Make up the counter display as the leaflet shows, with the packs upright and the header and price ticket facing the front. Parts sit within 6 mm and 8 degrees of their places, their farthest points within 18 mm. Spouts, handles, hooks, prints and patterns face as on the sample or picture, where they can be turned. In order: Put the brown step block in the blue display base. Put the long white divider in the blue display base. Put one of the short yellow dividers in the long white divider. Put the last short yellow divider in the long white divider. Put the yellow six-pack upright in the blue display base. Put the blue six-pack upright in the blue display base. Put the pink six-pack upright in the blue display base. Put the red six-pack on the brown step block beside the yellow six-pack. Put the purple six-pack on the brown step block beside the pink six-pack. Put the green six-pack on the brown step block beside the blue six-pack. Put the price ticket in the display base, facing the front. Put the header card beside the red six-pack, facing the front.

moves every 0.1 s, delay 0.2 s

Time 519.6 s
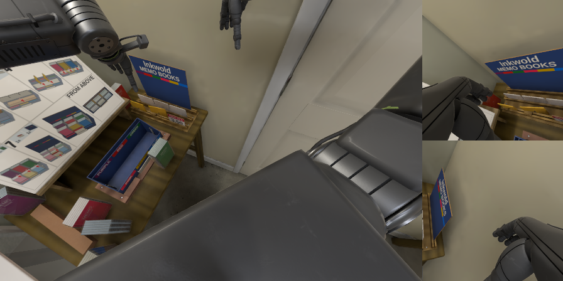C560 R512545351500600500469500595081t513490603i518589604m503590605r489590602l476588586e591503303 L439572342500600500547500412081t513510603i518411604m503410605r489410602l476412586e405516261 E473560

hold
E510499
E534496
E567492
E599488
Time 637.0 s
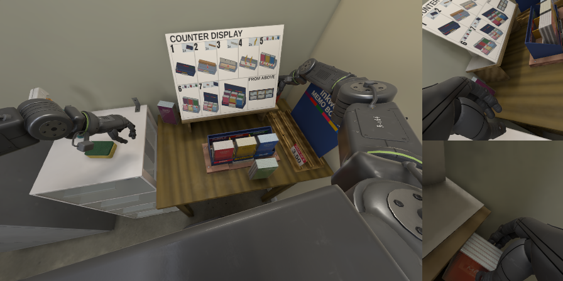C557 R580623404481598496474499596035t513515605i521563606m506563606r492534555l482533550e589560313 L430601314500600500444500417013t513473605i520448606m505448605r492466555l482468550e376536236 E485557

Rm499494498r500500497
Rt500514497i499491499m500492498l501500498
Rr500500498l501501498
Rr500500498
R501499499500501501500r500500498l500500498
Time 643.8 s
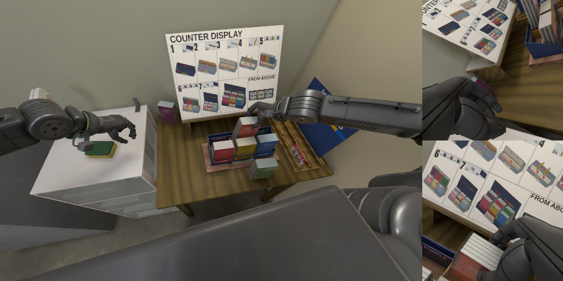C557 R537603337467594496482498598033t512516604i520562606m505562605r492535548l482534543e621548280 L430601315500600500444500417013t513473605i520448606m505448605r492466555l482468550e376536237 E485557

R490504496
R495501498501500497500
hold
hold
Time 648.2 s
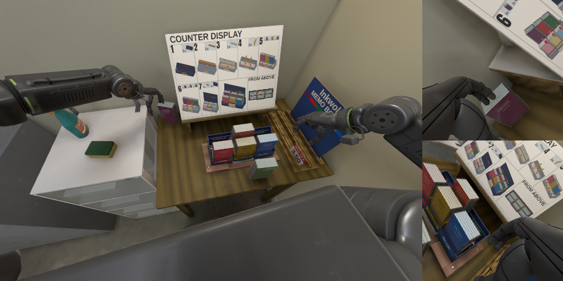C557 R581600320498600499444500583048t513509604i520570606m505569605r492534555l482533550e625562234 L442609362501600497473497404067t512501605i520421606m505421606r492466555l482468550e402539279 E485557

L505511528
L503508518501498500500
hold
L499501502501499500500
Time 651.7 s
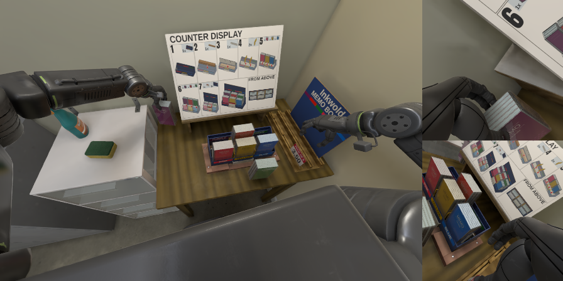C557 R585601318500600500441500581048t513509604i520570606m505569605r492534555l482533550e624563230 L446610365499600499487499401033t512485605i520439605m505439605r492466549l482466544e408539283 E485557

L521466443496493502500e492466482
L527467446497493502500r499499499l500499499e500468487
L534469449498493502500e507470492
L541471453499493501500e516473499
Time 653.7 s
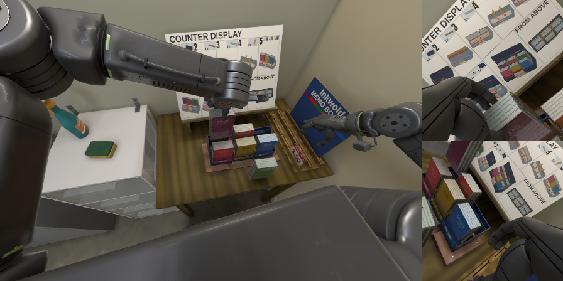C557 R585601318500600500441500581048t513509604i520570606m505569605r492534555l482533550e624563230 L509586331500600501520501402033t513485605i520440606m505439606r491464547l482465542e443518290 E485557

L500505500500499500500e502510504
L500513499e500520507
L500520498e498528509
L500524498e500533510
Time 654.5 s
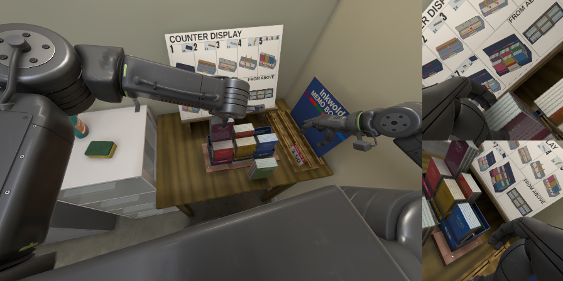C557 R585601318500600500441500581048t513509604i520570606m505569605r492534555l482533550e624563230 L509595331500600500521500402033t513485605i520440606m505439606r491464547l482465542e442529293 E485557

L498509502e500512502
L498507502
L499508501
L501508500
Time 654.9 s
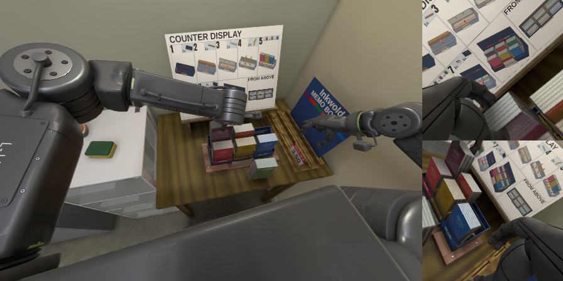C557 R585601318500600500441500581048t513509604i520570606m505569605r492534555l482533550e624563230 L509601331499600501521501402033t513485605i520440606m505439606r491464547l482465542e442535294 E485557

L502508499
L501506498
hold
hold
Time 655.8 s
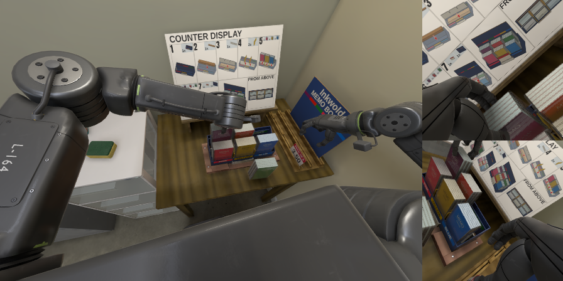C557 R585601318500600500441500581048t513509604i520570606m505569605r492534555l482533550e624563230 L509604332499600501521501402033t513485605i520440606m505439606r491464547l482465542e443538295 E485557

L499518498
L499516498
L500511498
L499506498e500509500
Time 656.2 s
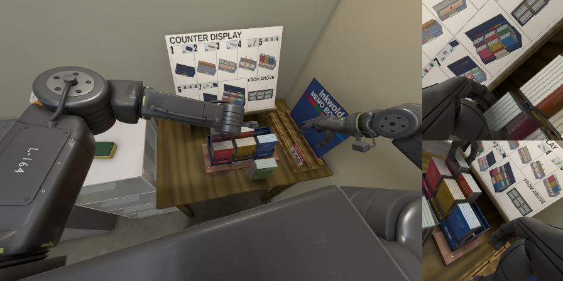C557 R585602318500600500441500581048t513509604i520570606m505569605r492534555l482533550e624563230 L509611332499600501521501402033t513485605i520440606m505439606r491464547l482465542e443544295 E485557

hold
hold
hold
hold
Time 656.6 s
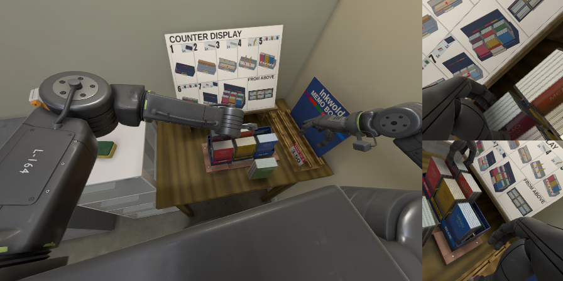C557 R585601318500600500441500581048t513509604i520570606m505569605r492534555l482533550e624563230 L509613332499600501521501402033t513485605i520440606m505439606r491464547l482465542e443546295 E485557

L499501499t501488498i499506499m500506498
Lt500496500i500502500m500502500
L499500499t500501500i500499500m500499500
L499499498t500501500i500499500m500499500
Lt500502500i500498500m500498500
Lt500502500i500498500m500498500
Lt500505500i500493500m500494500r500501501l500501501
L500499499m500494500
Lt500502500r500500504l500502504
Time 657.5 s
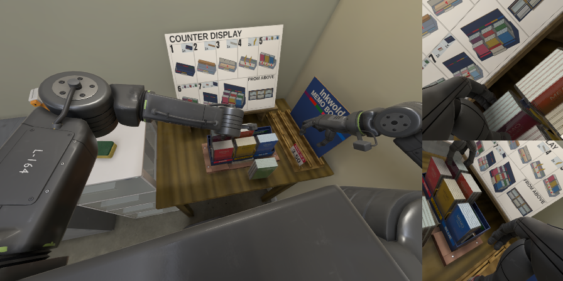C557 R585601318500600500441500581048t513509604i520570606m505569605r492534555l482533550e624563230 L509613332499600501521501402039t513488605i521437606m506437606r491464547l482465542e442546295 E485557

Lr500501504
L499494499i499500500r500501506l501501505
L499485498e502487500
Re500499501 L497476498r500500504l501500503e499477498
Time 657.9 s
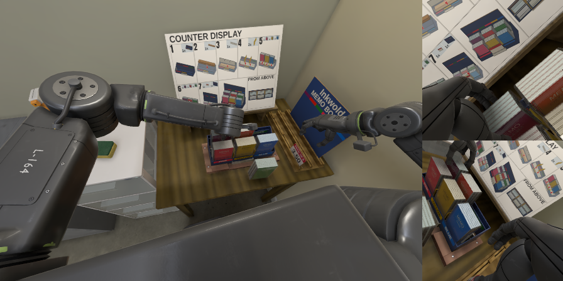C557 R585601318500600500441500581048t513509604i520570606m505569605r492534555l482533550e624563231 L510613332499600501521501402048t513491605i521431606m506431606r492465550l481467546e443546295 E485557

L492471497500499500500r500500502e497473498
L480475495499497500500l500500501e486470495
L463483493499494501500e479464492
L448492491498491502500e476458488
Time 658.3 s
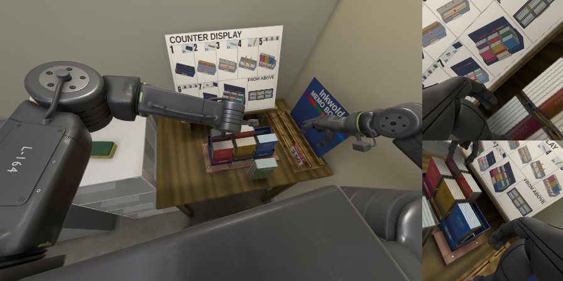C557 R585601318500600500441500581048t513509604i520570606m505569605r492534555l482533550e624563230 L509607331499600501521501402048t513491605i520431606m506431606r492466555l482467550e442540295 E485557

L439497489498489502500e476453484
L436499488498489502500e477454481
L436500488498489501500e472465480
L436501489499491501500e463479480
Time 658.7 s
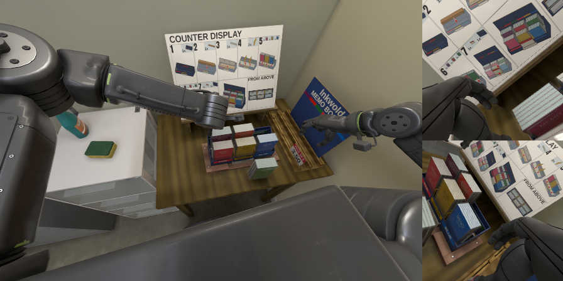C557 R585601318500600500441500581048t513509604i520570606m505569605r492534555l482533550e624563230 L494602329498600500529500404048t513491605i520431606m506431606r492466555l482467550e434526291 E485557

L436502489500493500500e455490479
L436501488501495499500e450494475
L438498488501496498500e449497471
L446495489501496499500e452502471
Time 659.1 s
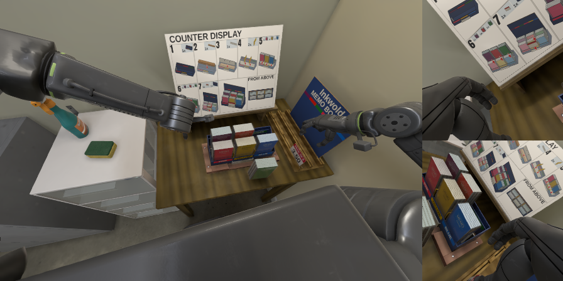C557 R585601318500600500441500581048t513509604i520570606m505569605r492534555l482533550e624563231 L472603325498600499540500408048t513491605i520431606m506431606r492466555l482467550e421517284 E485557

L457494491e462503474
L471495493500498500500e475501481
L485497496
hold
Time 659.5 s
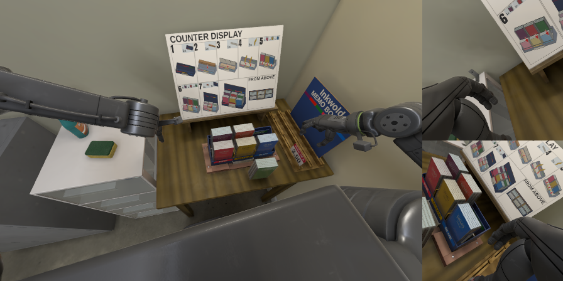C557 R585601318500600500441500581048t513509604i520570606m505569605r492534555l482533550e625563231 L454602321500600500544500410048t513491605i520431606m506431606r492466555l482467550e405517274 E485557

hold
hold
hold
B499501499
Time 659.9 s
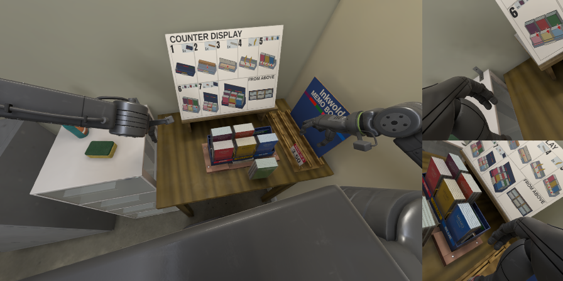C557 R585601318500600500441500581048t513509604i520570606m505569605r492534555l482533550e624563231 L450601320500600500544500410048t513491605i520431606m506431606r492466555l482467550e402517271 E485557

B493505495
B483513487
B472523479
B463531472
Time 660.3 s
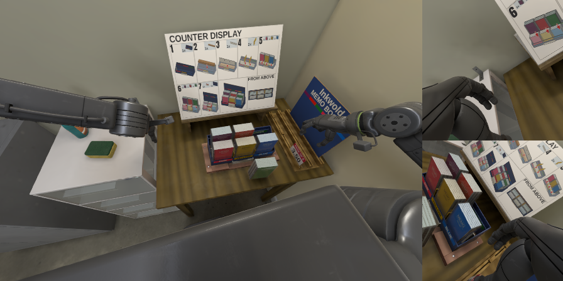C557 R585601318500600500441500581048t513509604i520570606m505569605r492534555l482533550e624563229 L450601320500600499544499410048t513491605i520431606m506431606r492466555l482467550e402517270 E485557

B457535468
B456536467
B459533469
B466528474
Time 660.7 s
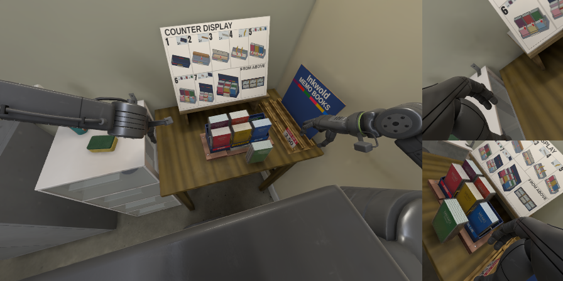C557 R585601317500600500441500581048t513509604i520570606m505569605r492534555l482533550e624563230 L449601320500600500544500410048t513491605i520431606m506431606r492466555l482467550e401517270 E485557

B476520481
B488510490
hold
hold
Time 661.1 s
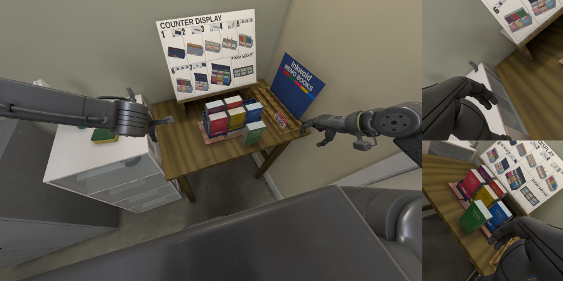C557 R585601319500600500441500581048t513509604i520570606m505569605r492534555l482533550e625563232 L450601321500600500544500410048t513491605i520431606m506431606r492466555l482467550e403517273 E485557

hold
hold
hold
hold
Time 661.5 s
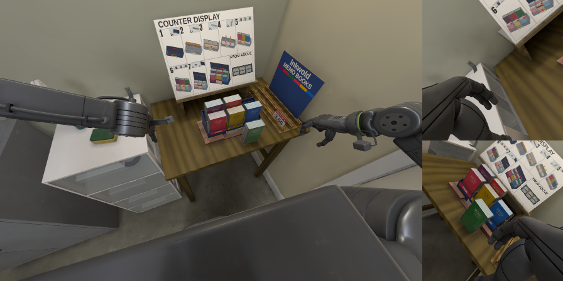C557 R585601318500600500441500581048t513509604i520570606m505569605r492534555l482533550e624563230 L450601320500600499544499410048t513491605i520431606m506431606r492466555l482467550e402517270 E485557

hold
hold
hold
hold
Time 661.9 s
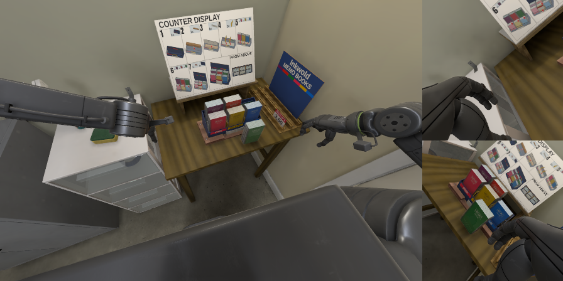C557 R585601318500600500441500581048t513509604i520570606m505569605r492534555l482533550e624563231 L450601320500600500544500410048t513491605i520431606m506431606r492466555l482467550e402517271 E485557

hold
R492497504500502500500t500497500i500503500m500503500
R484496511500505500500t500491500i500509500m500509500
R472498522499508499500t500491500i500509500m500510500
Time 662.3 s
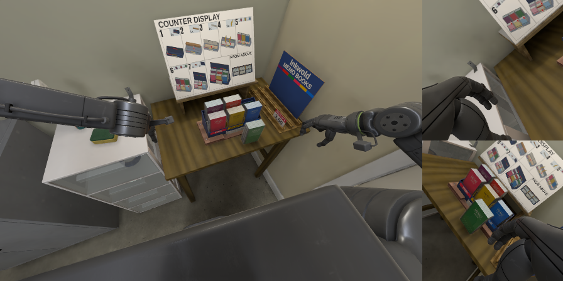C557 R585601318500600500441500581048t513509604i520570606m505569605r492534555l482533550e624563231 L450601320500600500544500410048t513491605i520431606m506431606r492466555l482467550e402517271 E485557

R463502530499511499500
R456508535499512499500e507486563
R453513537500512500500
R453517538501512500500
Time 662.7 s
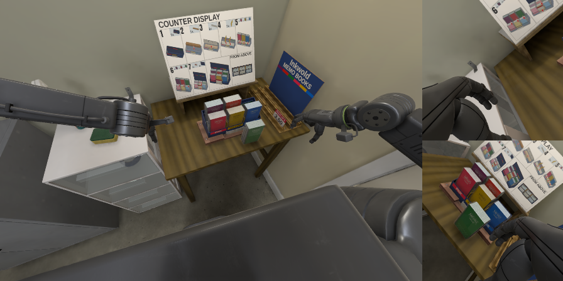C557 R578601325501600498448502585066t513500604i520579606m505579605r492534555l482533550e627559242 L450601320500600500544500410048t513491605i520431606m506431606r492466555l482467550e402517271 E485557

R454520538502512500500
R456522537502511500500
R459522534502509501500
R466520528502506501500
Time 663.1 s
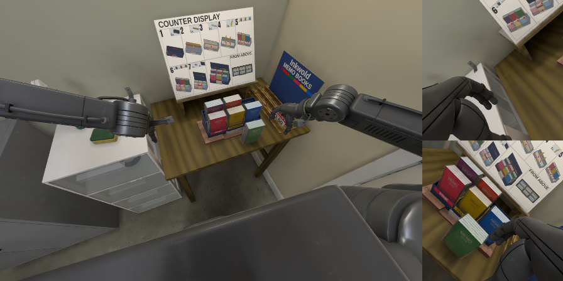C557 R562606338501600498461502592067t513499604i520579606m505580605r492534555l482533550e626552266 L450601320500600500544500410048t513491605i520431606m506431606r492466555l482467550e402517271 E485557

R474516520
R485510511502502500500
hold
hold
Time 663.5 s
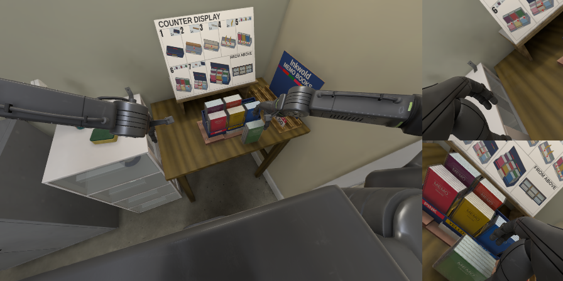C557 R549614348500600499469501595067t513499604i520579606m505580605r492534555l482533550e618546287 L450601320500600500544500410048t513491605i520431606m506431606r492466555l482467550e402517270 E485557

hold
hold
R499499499
hold
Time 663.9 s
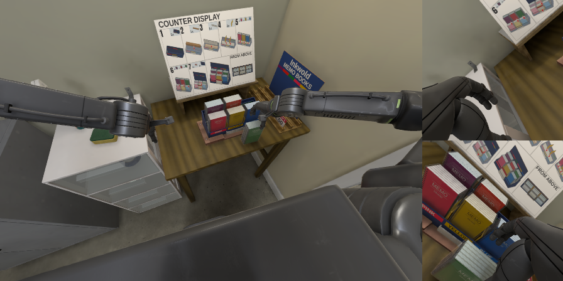C557 R548615349500600500470500595067t513499604i520579606m505580605r492534555l482533550e616546289 L450601320500600500544500410048t513491605i520431606m506431606r492466555l482467550e402517271 E485557

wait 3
R499507499t500507500i500496500m500495500
R500515499499500500500t500512500i500490500m500489500
R500521499t500513500i500489500m500488500
R500522498t500512500i500490500m500488500
R499515498t500511500i500489500m500488500
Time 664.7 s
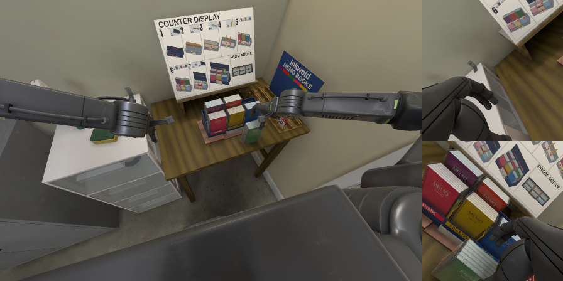C557 R548617349500600500470500595057t513505604i520575606m505575605r492534555l482533550e615546290 L450601320500600500544500410048t513491605i520431606m506431606r492466555l482467550e402517271 E485557

Rt500502500i500499500m500498500
Rt500506499i500498499m500497499r500500499l500500498
R500501499t501512498i499496499m500495498r500500497
Rt501513497i499493499m500493498l500500498
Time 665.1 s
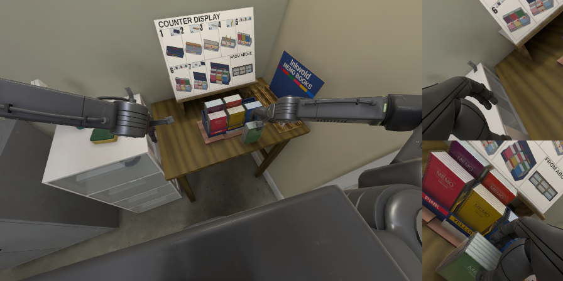C557 R548623349500600499470501595035t513516605i520564606m505563606r492534555l482533550e614547292 L450601320500600500544500410048t513491605i520431606m506431606r492466555l482467550e402517270 E485557

Rt501514497i499492499m500491498l500500498
Rt501514497r499500498
Rr499500498l501500498
R500495499r500500498
R500487499i500493499r500500498l500500498
R501475499
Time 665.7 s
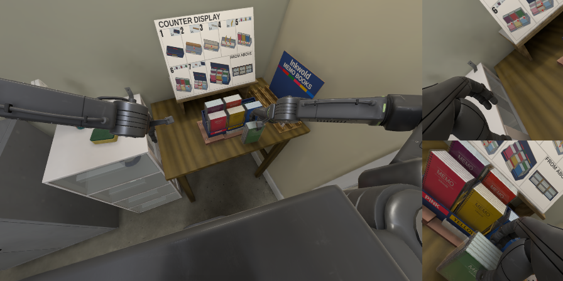C557 R548623349500600499470501595033t513517604i519563605m505563605r491534551l482533547e614547292 L450601320500600500544500410048t513491605i520431606m506431606r492466555l482467550e402517271 E485557

R503462500r500500498l500500498
R508451502499500499500
R513445506499500498500
R516443512498500498500
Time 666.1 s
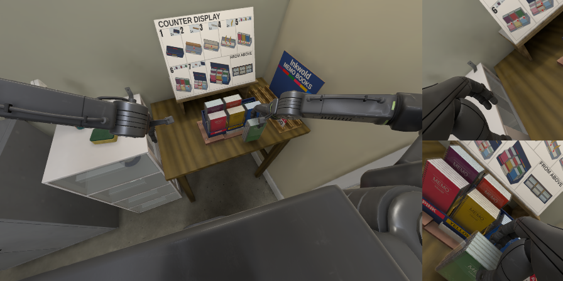C557 R548617349500600499470501595033t513517604i520563605m505563605r492534549l482533545e616546289 L450601320500600500544500410048t513491605i520431606m506431606r492466555l482467550e402517270 E485557

R517444519498500498500r500501499l500501499
R515447527
R509452535500499499500
R501461543501497500500
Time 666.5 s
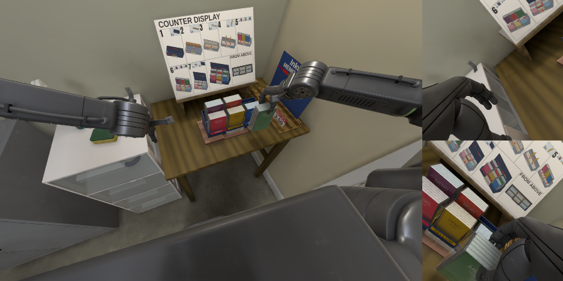C557 R554598354502600497470503595033t513517604i520563605m506563605r492534548l482533544e618544285 L450601320500600500544500410048t513491605i520431606m506431606r492466555l482467550e402517271 E485557

R491471550502497501500r499501499l500501500e476480533
R483483552503497502500e471480536
R476493550503497502500
R476501542503497501500
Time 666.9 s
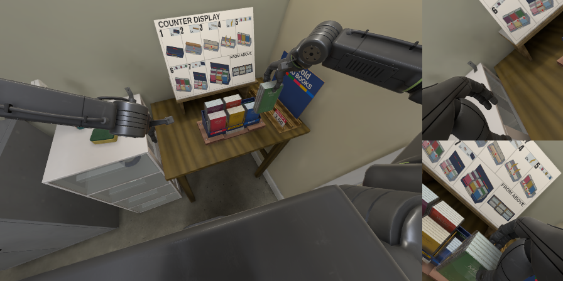C557 R555584368502600497468503595033t513517604i520563605m506563605r492535547l482534543e613539292 L450601320500600500544500410048t513491605i520431606m506431606r492466555l482467550e402517271 E485557

R480508530
R487509517502499500500
R493506507
R497502501
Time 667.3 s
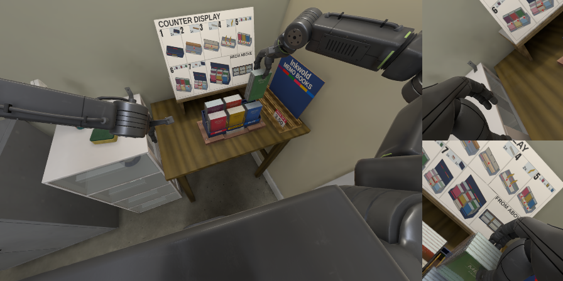C557 R547583383500600499464501593033t513517604i520563605m506563605r491536547l482535543e603535303 L450601320500600500544500410048t513491605i520431606m506431606r492466555l482467550e402517270 E485557

hold
hold
hold
hold
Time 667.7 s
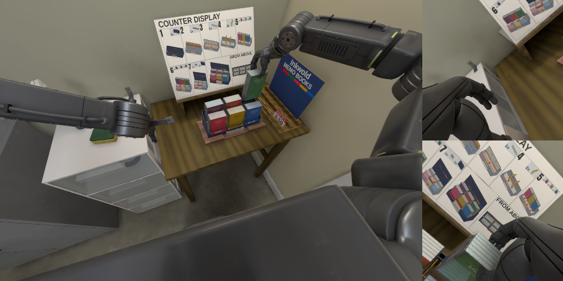C557 R546585385500600500464500593033t513517604i520563605m506563605r491536547l482535543e601535305 L450601320500600500544500410048t513491605i520431606m506431606r492466555l482467550e402516270 E485557

R499502498
R498506497501500499500
R499513497
R499519497
